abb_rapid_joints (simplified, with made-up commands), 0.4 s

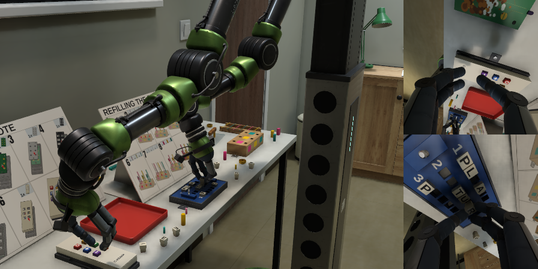R joints -71 24 51 30 -88 98, 202 213 51, 6 -35 -93, 89 -40 21, 6, tips 0 -13 145, 12 15 146, -12 6 146. L joints 82 29 50 34 -85 110, 202 703 92, -11 -32 -94, 97 15 -17, 18, tips 0 18 146, 12 -17 147, -12 -17 147. Torso joints 762. Base. Camera -381 1338 604, 44 -84 -31, -88 -47 1
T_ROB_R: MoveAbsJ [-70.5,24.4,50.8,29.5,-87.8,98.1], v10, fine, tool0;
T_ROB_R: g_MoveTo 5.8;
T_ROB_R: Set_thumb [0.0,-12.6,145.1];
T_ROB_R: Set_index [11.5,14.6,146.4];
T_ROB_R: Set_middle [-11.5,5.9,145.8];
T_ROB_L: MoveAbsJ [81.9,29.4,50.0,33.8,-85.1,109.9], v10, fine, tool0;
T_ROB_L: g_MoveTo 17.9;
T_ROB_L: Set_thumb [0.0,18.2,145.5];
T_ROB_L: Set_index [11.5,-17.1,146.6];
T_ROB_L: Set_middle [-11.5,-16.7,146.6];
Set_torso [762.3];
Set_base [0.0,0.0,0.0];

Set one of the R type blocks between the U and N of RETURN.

T_ROB_R: MoveAbsJ [-70.3,26.0,46.2,30.0,-85.7,96.7], v50, fine, tool0;
T_ROB_R: g_MoveTo 0.0;
T_ROB_R: Set_thumb [0.0,-10.3,144.2];
T_ROB_R: Set_index [11.5,10.5,145.1];
T_ROB_R: Set_middle [-11.5,6.1,145.6];
T_ROB_L: MoveAbsJ [81.9,29.3,50.1,33.8,-85.1,109.9], v10, fine, tool0;
T_ROB_L: g_MoveTo 18.1;
T_ROB_L: Set_thumb [0.0,18.8,146.2];
T_ROB_L: Set_index [11.5,-17.5,146.4];
T_ROB_L: Set_middle [-11.5,-17.0,146.7];
Set_base [0.0,-0.1,0.0];
